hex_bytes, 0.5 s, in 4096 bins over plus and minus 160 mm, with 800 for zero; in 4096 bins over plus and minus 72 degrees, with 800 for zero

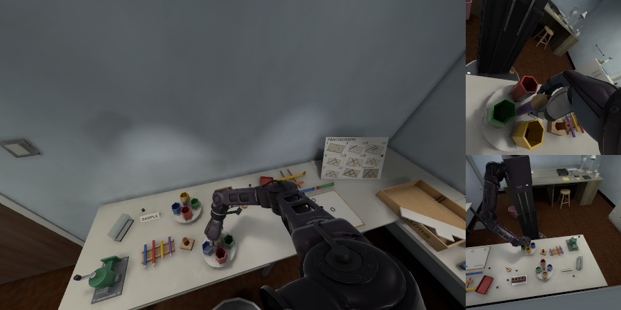R -67 730 258, 0 100 0, -37 0 -93, 22, tips 12 22 104, 21 56 105, 6 57 104, -8 34 53, -17 33 48. Base. Head -31 42. Camera 874, 0 67 74, 100 0 0

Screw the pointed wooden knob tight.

804804808808801D94EB98008008007FE7F27FF8008008008027FF7DC7FC8057DE800800800800800
